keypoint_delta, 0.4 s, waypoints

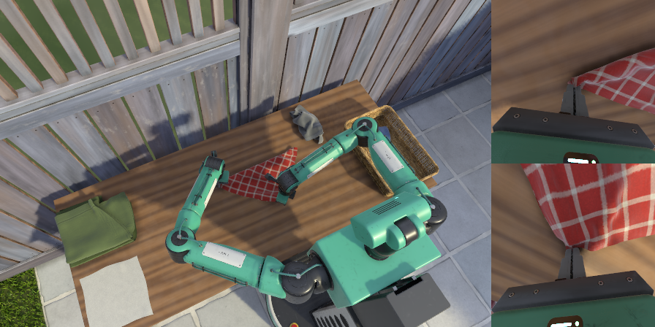R 183 1505 537, 0 100 -2, 39 1 92, 1. L -120 1488 600, 0 100 -1, 100 0 -8, 2. Base. Camera 2326, 1 90 43, 100 -1 0

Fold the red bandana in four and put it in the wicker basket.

R518456490499501496501501505 L519455488503500497495500499 B500500500
